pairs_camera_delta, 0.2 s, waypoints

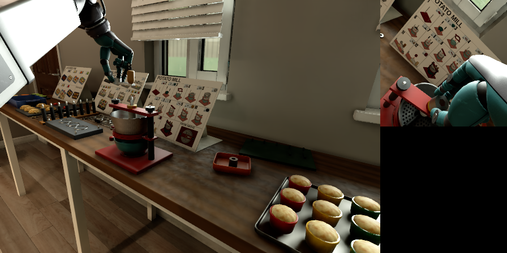R -232 -155 627, -5 95 31, 56 -23 79, 16, tips 15 29 122, 23 59 122, 6 61 123, -8 29 71, -16 29 62. Base. Camera 331, 4 -95 -30

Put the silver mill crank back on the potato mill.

position x=+33 y=+5 z=+12 rotation rx=+0.0 ry=+0.6 rz=-0.4 grip=-15 thumb thumb_x=+2 thumb_y=+22 thumb_z=-8 index index_x=-2 index_y=-10 index_z=-2 middle middle_x=-1 middle_y=-10 middle_z=-4 ring ring_x=+0 ring_y=+0 ring_z=-2 little little_x=+1 little_y=+0 little_z=+2 | base forward=+0 left=+0 turn_left=+0.0
